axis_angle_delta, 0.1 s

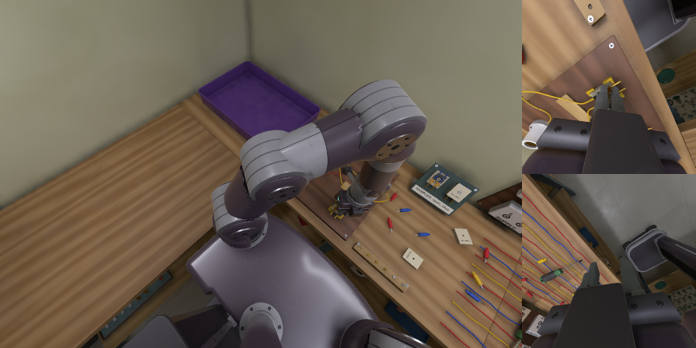R 187 -530 172, 0 0 -100, -90 43 0, 40. L 354 21 42, 1 0 -100, -71 70 -1, 8. Base. Camera -13 44 742, 34 34 -88, 71 -70 0

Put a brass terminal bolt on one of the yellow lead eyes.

left position: -0.1 -0.1 -0.3; rotation: 0.10 0.09 -0.99 0.3; gripper: 0.6
base: 0.0 0.0 0.0
